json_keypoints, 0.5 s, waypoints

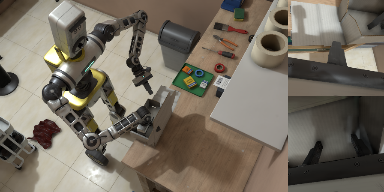R 447 -44 15, 0 -1 -100, 9 -100 1, 71. L 349 167 44, 71 -31 -64, -26 -95 17, 0. Base. Camera 901 -566 1560, -33 39 -86, 85 52 -9
{"right": {"points": [446.2, -43.4, 135.0, 442.6, 1.4, 14.7, 450.8, -89.5, 15.2]}, "left": {"points": [263.9, 203.6, 120.5, 346.2, 157.2, 45.9, 351.5, 176.2, 42.5]}, "base": [0.0, 0.0, 0.000]}

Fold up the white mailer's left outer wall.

{"right": {"points": [447.0, -43.1, 126.4, 443.1, 0.5, 5.6, 451.1, -90.8, 7.2]}, "left": {"points": [249.7, 210.0, 106.0, 338.9, 161.8, 41.1, 342.8, 180.7, 35.6]}, "base": [0.5, 0.0, 0.000]}
